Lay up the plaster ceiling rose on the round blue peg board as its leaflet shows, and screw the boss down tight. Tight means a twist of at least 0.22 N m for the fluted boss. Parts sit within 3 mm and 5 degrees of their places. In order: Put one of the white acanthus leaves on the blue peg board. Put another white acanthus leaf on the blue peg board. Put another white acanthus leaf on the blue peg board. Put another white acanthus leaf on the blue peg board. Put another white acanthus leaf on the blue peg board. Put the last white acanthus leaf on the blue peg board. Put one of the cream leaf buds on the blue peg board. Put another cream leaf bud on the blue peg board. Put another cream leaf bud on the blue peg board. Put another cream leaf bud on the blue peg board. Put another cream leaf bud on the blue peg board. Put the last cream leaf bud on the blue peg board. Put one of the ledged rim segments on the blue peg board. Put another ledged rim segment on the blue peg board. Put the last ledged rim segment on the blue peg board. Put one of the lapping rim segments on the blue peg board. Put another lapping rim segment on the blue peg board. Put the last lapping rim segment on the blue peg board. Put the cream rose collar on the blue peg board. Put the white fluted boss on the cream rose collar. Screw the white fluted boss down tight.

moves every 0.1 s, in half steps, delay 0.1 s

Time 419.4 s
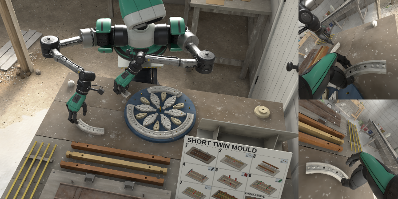C548 R417815501500600499442499419046t515516624i524577625m506577625r491540566l479539559e371769585 L467814552499600503589500546029t515477624i524433626m506433625r490458556l478459551e573771560

R504526498 L535498486502570501500
L535498486502570501500
R499504502 L536500487502570501500
L536500487503570500500
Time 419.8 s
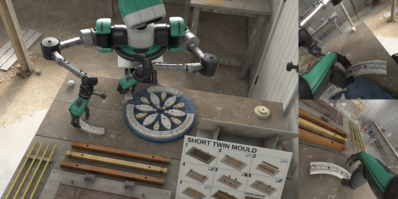C548 R418820500500600499442499419046t515516624i524577625m506577625r491540566l479539559e372770583 L474814549499600504600501499029t515477624i524433626m507433625r490458556l478458551e579778562

L535500486503566500500
L531500488501560498500e478510489
L523504492501546498500e481504492
L513508495500528500500
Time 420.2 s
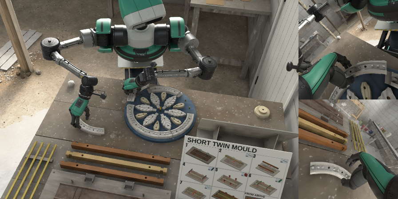C548 R418820500500600499442499419046t515516624i524577625m506577625r491540566l479539559e372771583 L481815546501600504590501457029t515477624i524433626m507433625r490458556l478458551e577783561

L507510497500514500500
L503508500
hold
L499500502501500498500
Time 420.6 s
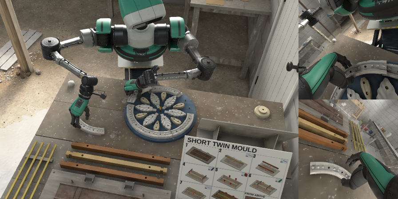C548 R418820500500600499442499419046t515516624i524577625m506577625r491540566l479539559e372770583 L482816545502600504586501449029t515477624i524433626m507433625r490458556l478458551e575784561

hold
hold
hold
R502510501 L503510500496496502500
R502520501500502500500 L503522500495494504500
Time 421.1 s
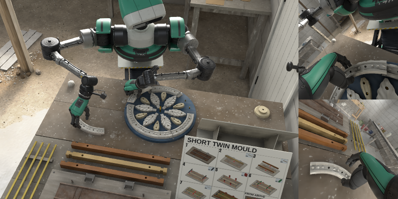C548 R418820500500600499442499419046t515516624i524577625m506577625r491540566l479539559e372771583 L482816546502600505586501449029t515477624i524433626m507433625r490458556l478458551e575784561

R502530501 L502524501495494504500
R500530500t500503500i500497500m500497500 L498518499
R500526500t500505500i500495500m500495500 L497512500
R500520500i500495500m500495500 L499508502
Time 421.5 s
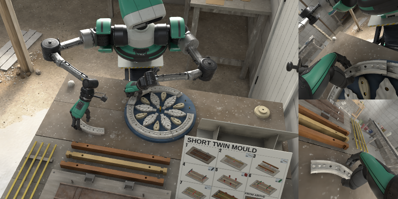C548 R418826500500600499441499419043t515517624i524576625m506576625r491540566l479539559e373772582 L482821545500600502588501452029t515477624i524433626m507433625r490458556l478458551e577786562

Rt500504500i500495500m500495500 L502504504
R500504500t500504500i500495500m500495500 L505504506
Ri500495500m500495500 L504506505503500500500
Rt500499500i500499500m500498500 L500510500504500498500
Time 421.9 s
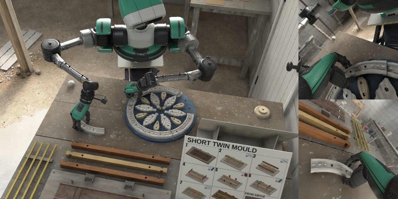C548 R418828500500600499441499419034t515521624i524570625m506570625r491540566l479539559e373773582 L482822546500600502588501452029t515477624i524433626m507432625r490458556l478458551e577787562

Rt501512498i499494499m500495498r500500499l500500499 Lt506466488r499499500
Rt502525493i498489497m500489496r500500497l500500497
R500498503t503534488i498484495m499485494l501500497
Ri498484495m499485494r500500497
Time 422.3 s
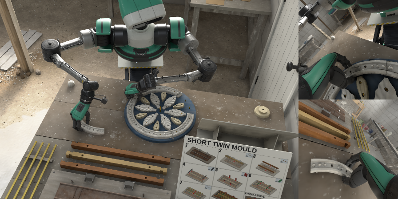C548 R418828500500600499441499419031t515523624i524569626m506569625r491540565l479539558e373773582 L482824546501600503588501452029t515477624i524433626m507432625r490457556l478458551e577788562

Rt503533488i498482494m499483493r499500497l501501498
R500498500l500500498
Rr500500497l500500498 Lt505474492i498515496m499511496
Rl500500498 L500500503t501491498i499505499m500504499
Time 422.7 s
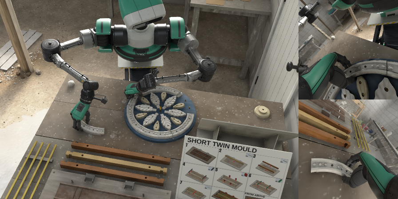C548 R418828500500600499441499419029t515524624i524568625m506568625r490540561l479540555e373773582 L482824546501600503588501452029t515477624i524433626m507432625r489457556l478458551e577788562

Rr500501497l500501498 Lt500501500i500499500m500499500
Lt500501500i500499500m500499500
R500496500 L502498501t500501500i500498500m500498500
R502478501r500501498l500501498 L500494500t501501500i500498500m500498500
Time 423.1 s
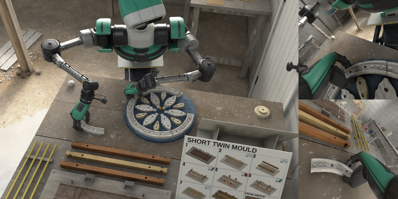C548 R418828500500600499441499419029t515524624i524568625m506568625r490541558l479540553e373773582 L482824546501600503588501452034t514480624i524430626m507430626r489457556l478458551e577788562

R504456501500498500500 L500488500t501504500i500494500m500495500r500501501l500501501
R517430504500492500500e502474501 L500476500m500495500r500500503l500500503
R536416508500482500500m500484494r499502499l500501500 L507462497500498500500t500501500i500498500m500498500r500501504l500501504
R566422518498468499500 L533452484500488500500t500504500i500495499m500495499l501502506
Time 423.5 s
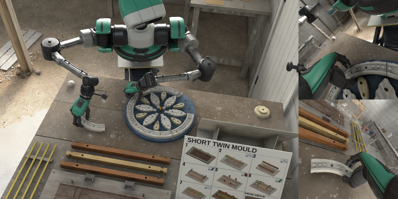C548 R420818500500600499444499417029t515524624i524568625m506568625r490542556l478541551e373771582 L482820546501600503588501452042t515483624i524425626m507426626r490457558l478458553e577787562

R591446523501456498500 L566452469500474500500t500505500i500494499m500493499r501503504l501502504e550474526
R607472525501448498500 L592466457500464500500r500502504l501500502e575478543
R614486527501446498500 L605482452500460500500r500501505l501500502e579486554
R614498527500444497500 L611496454500460500500r500500502e576496562
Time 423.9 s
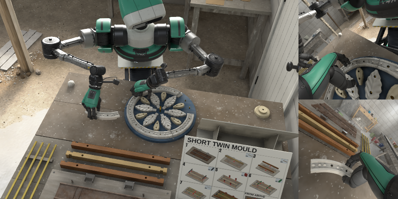C548 R442809505501600499476500403029t515524624i524568625m507568625r489543556l478542551e376766578 L499812538500600503596501472053t515487624i524419625m507419625r490460564l479460558e590782569

R614498527500444497500 L613498455498460499500r500500502
R612498528500444497500e530490468 L614500461498460499500l500501501
R614500530501444498500e536488464 L614500464498460499500
R614500527500444497500e542492461 L615500466500460500500
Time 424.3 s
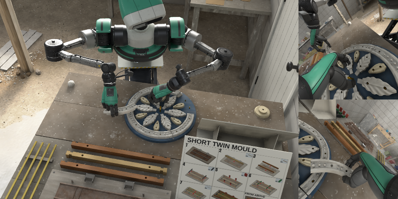C548 R465808510501600500515500401029t515524624i524568625m507568625r489543556l478542551e382764571 L521812529499600502600501500054t515488624i524419625m507419625r490460566l479461560e603781583

R615500525500444497500e546494459 L615500469500462500500
R614498527501444496500 L617498473498462499500
R612500526502444497500 L618500476500462497500
R612500526501444498500 L618500479500462497500
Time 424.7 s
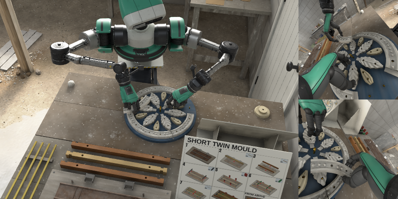C548 R488808515502600501552500415029t515524624i524568625m507568625r489543556l478542551e393764563 L545812523498600502596501527054t515488624i524419625m507419625r490460566l478461560e611780596

R615500525501446498500e570506457 L620500483501464498500
R615498525500446497500e575506460 L621500485500464500500
R615498525501444496500e580508464 L621498488498464499500
R614498527502444497500e588512467 L621500493498464499500
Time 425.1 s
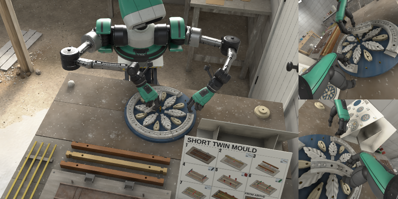C548 R508808520502600502577500437029t515524624i524568625m507568625r489543556l478542551e404764556 L566812520498600502588501548054t515488624i524419625m507419625r490460566l478461560e614780604

R614500527501444498500e598518469 L620500497500464497500
R615500525501444498500e603522475 L619500499501464498500
R616500523500444497500e610526483 L619500501500464497500
R616500523501446496500e619528491 L621500505498464499500
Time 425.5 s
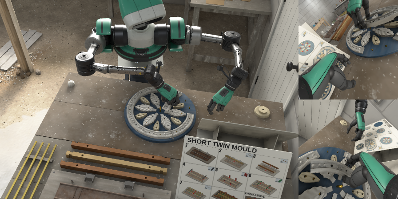C548 R534808525501600504597500476029t515524624i524568625m507568625r489543556l478542551e429768549 L593812518499600501571500571054t515488624i524419625m507419625r490460566l478461560e617778615

R612506526501446498500e625526503 L621500510498464499500
R599520524501452498500e617516512 L620498514501464498500
R580532518501462498500e598514518 L619498516501466498500
R547536509500478497500e557516513 L619498519500466497500
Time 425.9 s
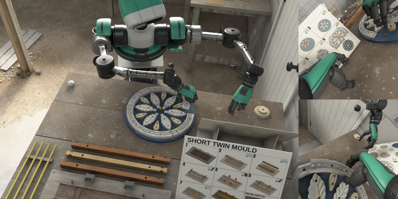C548 R553811529500600505600500507029t515524624i524568625m507568625r489543556l478542551e448772549 L615813520499600501554500584054t515488624i524419625m507419625r490460566l478461560e618777619

R519530504 L617498522500464497500
R502518501498498499500 L615500528500464497500
R497508500 L611502530500464497500
L604510530500468497500
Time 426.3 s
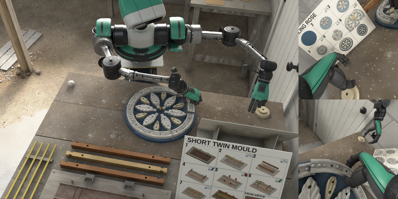C548 R557817530500600504599499514029t515524624i524568625m507568625r489543556l478542551e455774551 L639813525499600500532500595054t515488624i524419625m507419625r490460566l478461560e618776622

L591520528501472498500
L558526519501482498500
L526526509
L505518503498498499500
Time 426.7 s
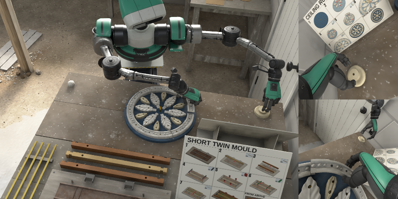C548 R557817530500600504599499514029t515524624i524568625m507568625r489543556l478542551e455775551 L654817529499600500515500599054t515488624i524419625m507419625r490460566l478461560e618776623

hold
L499500502
hold
hold
R500512503496502499500t503530490i498485496m499486495 L500514500
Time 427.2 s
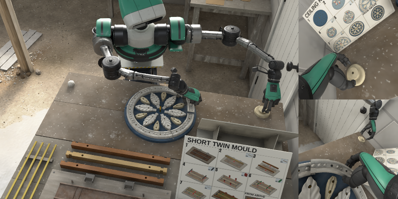C548 R557817530500600504599499514029t515524624i524568625m507568625r489543556l478542551e455775551 L655819529500600500515500599054t515488624i524419625m507419625r490460566l478461560e618776624

R502522504491502499500t503527491i499486496m499487495 L500528500t500497500i499503500m499502500
R502524504t502525492i499487497m499488496 L502534501501500498500t500495500i499505500m499505500
R502518501t502524493i499488497m499489496 L499528502t500495500i500505500
R501512498t502523494 L499516502t500496500i500505500m500504500
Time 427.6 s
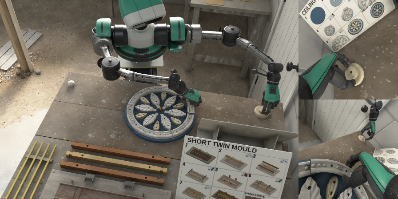C548 R557821530501600500599499513030t515524624i524569625m506568625r489543556l478542551e454776551 L655824529500600500515500599047t515485624i523423625m506422625r490460566l478461560e618777624

R500508500t502522494m500489497 Lt500496500i500504500m500504500
R499504504t502522494i498489497m500490497 Lt500496500i500504500m500504500
R497504508t502522494 Lt500496500i500504500m500504500
R499506504502500501500 Lt500501500i500499500m500504500
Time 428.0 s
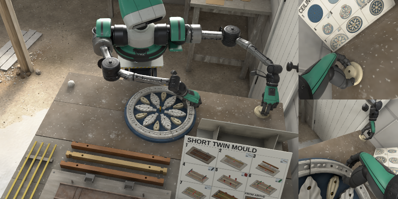C548 R557822530501600500599499513030t515523624i524568625m506568625r489543556l478542551e454777551 L655825529501600500515500599039t515481625i524427625m506426625r490460566l478461560e618777624

R499508502t503521494 Lt500496499i500501500m500501500
R499508502 Lt501488498i499505499m500504499r500499498l501499498
R499504502503500500500 Lt501484497i499507499m500505498r500500497
Lt500488498i499505499m500505499r500500497l501500497
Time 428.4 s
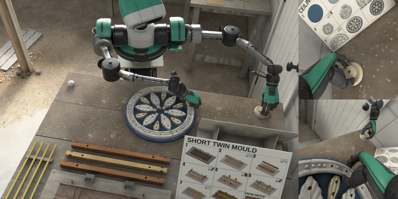C548 R557824530500600501599500513030t515523624i524568625m506568625r489543556l478542551e454777551 L655825529500600500515500599037t515480624i524428625m506427625r490460566l479461559e618777624

Lt500487497i499506499m500506498r500500497l501500497
Lr500500497
Rt501511498i500495499m500495499 L500488500t501485497i500508499m500508498r500500497l500500498
R500500503t501500500i500499500m500499500 L498468499r500500497l500500498
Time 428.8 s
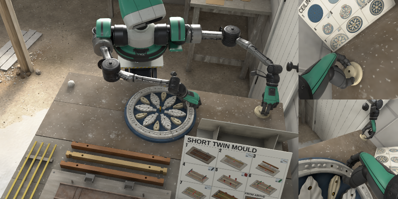C548 R557824530500600502599499513030t515523624i524568625m506568625r489543556l478542551e454778551 L655825529500600500515500599036t515478624i523428625m506427625r490460561l479460556e618777624

Rt500499500i500501500m500501500 L485442494t501485497l500500498
R499498502t500499500i500502500m500502500 L462424488500502500500t501484497i499508498r500499497l500499498
R499496502t500499500i500503500m500503500 L436426476t502482496i498509498m500509497l500499498
R499492502t500498500i500503500m500503500 L412448469500504500500t502480495i498510498m500510497l500499498
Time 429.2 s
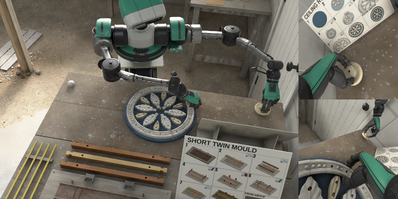C548 R557824531500600502599500513035t514520624i524570626m506570626r489543556l478542551e454778551 L650814527501600500515500599035t515479624i524429625m506428625r490460558l479460553e618776624

R498482499t501496500i500505500m500505500r500498504l501498502 L394474466500506500500r500499499
R498470499t501498500r500499503l500499503 L386490468502506501500l500499499
R482458494499502502500t501497500i500504500m500504500r500498507l501498505 L383496468500504503500r499498499
R449452488499504502500i500504500m500504500r500500504l500499503e451468490 L382498473499504502500
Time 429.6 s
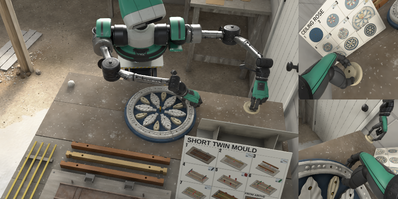C548 R557820531500600502599499513042t515518624i524575626m506575626r490542559l478541553e453776550 L629809521501600501518499598035t515478624i524429625m506428625r490459557l478459551e618776624

R416456480500506500500t500498500r500500504e416472484 L381498477499506502500
R395472479500506500500r500500502l500500502e397484486 L379498480500506500500
R386490480500508500500r500500502e391498491 L380498483500506500500
R384496484500508500500r500500502e387500500 L379498487499506502500
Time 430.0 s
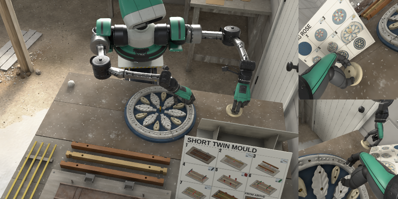C548 R543813528500600501600500509048t515516624i524578626m506579626r490541563l478540556e440772548 L608809517500600500521500598035t515478624i524429625m506428625r490457556l478458551e618776622

R383498488502508501500l501500502e388504509 L380498493499506502500e497500473
R381498494502506501500r500499501e391504518 L380498496
R382500497502506501500e393504527 L381496499500504500500
R381502501502506501500r500499501l500499501e394506535 L378500502502506501500
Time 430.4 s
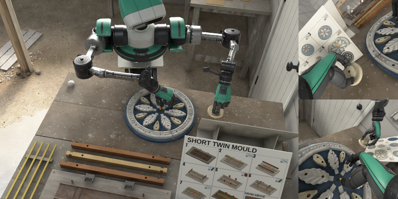C548 R520812525501600501600499504048t515516624i524579626m506579626r490541565l478540559e417772550 L584808515500600499525501597035t515478624i524429625m506428625r490457556l478458551e618777617

R382502504500508503500e399508541 L379500505502506501500
R381500509500508503500e400506551 L381498509500506500500
R383500513502508501500e405506558 L380498513499506502500
R382500517502506501500e409506566 L380496517499506502500
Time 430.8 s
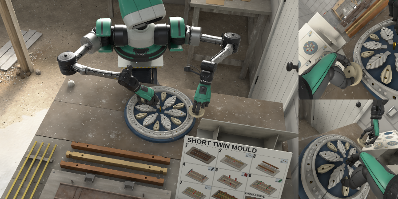C548 R496812526500600500600500498048t515516624i524579626m506579626r490540566l478539560e396773559 L560809516500600500528500596035t515478624i524429625m506428625r490457556l478458551e615777607

R384500521502506501500e413508573 L382498521500506500500
R384500525502508501500e420506581 L383498523500506500500
R386500529500508500500e422506592 L388500526500506500500
R386500532500508500500 L397500527500506500500
